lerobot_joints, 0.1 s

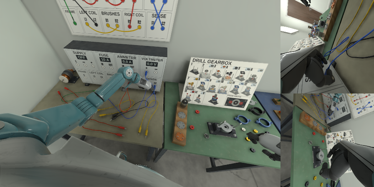R joints -8 30 25 129 52 -83 -51, 376 -371 162, 30 -26 -92, 66 75 0, 11, tips 18 28 106, 17 66 108, 6 43 74. L joints 38 19 -25 71 59 -61 -86, 586 165 71, 48 3 -88, -8 100 0, 11, tips 17 -28 106, 17 -66 107, 7 -43 75. Torso joints 407. Base. Head 21 51. Camera 110 28 618, 59 23 -77, 36 -93 0
{"right_j1.pos": -8.2, "right_j2.pos": 29.7, "right_j3.pos": 25.0, "right_j4.pos": 129.4, "right_j5.pos": 52.4, "right_j6.pos": -82.8, "right_j7.pos": -51.4, "right_grip.pos": 12, "right_thumb_x.pos": 17.9, "right_thumb_y.pos": 28.2, "right_thumb_z.pos": 106.4, "right_index_x.pos": 17.4, "right_index_y.pos": 65.7, "right_index_z.pos": 107.8, "right_middle_x.pos": 6.4, "right_middle_y.pos": 43.0, "right_middle_z.pos": 73.6, "left_j1.pos": 37.6, "left_j2.pos": 19.0, "left_j3.pos": -25.1, "left_j4.pos": 70.9, "left_j5.pos": 58.6, "left_j6.pos": -61.0, "left_j7.pos": -85.7, "left_grip.pos": 12, "left_thumb_x.pos": 17.3, "left_thumb_y.pos": -27.9, "left_thumb_z.pos": 106.3, "left_index_x.pos": 17.5, "left_index_y.pos": -65.5, "left_index_z.pos": 107.4, "left_middle_x.pos": 6.6, "left_middle_y.pos": -43.1, "left_middle_z.pos": 74.5, "t1.pos": 406.9, "forward.pos": 0.0, "left.pos": 0.0, "turn_left.pos": 0.0, "pan.pos": 21.2, "tilt.pos": 50.5}

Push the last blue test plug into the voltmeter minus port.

{"right_j1.pos": -8.2, "right_j2.pos": 29.7, "right_j3.pos": 25.0, "right_j4.pos": 129.5, "right_j5.pos": 52.4, "right_j6.pos": -82.8, "right_j7.pos": -51.4, "right_grip.pos": 12, "right_thumb_x.pos": 18.4, "right_thumb_y.pos": 28.3, "right_thumb_z.pos": 106.7, "right_index_x.pos": 17.4, "right_index_y.pos": 65.7, "right_index_z.pos": 107.1, "right_middle_x.pos": 6.3, "right_middle_y.pos": 43.3, "right_middle_z.pos": 73.5, "left_j1.pos": 30.9, "left_j2.pos": 22.7, "left_j3.pos": -24.3, "left_j4.pos": 85.6, "left_j5.pos": 54.9, "left_j6.pos": -62.1, "left_j7.pos": -76.9, "left_grip.pos": 12, "left_thumb_x.pos": 17.4, "left_thumb_y.pos": -27.6, "left_thumb_z.pos": 106.5, "left_index_x.pos": 17.5, "left_index_y.pos": -65.9, "left_index_z.pos": 107.5, "left_middle_x.pos": 6.6, "left_middle_y.pos": -43.5, "left_middle_z.pos": 74.2, "t1.pos": 406.9, "forward.pos": 0.2, "left.pos": 0.1, "turn_left.pos": 0.0, "pan.pos": 21.2, "tilt.pos": 50.5}
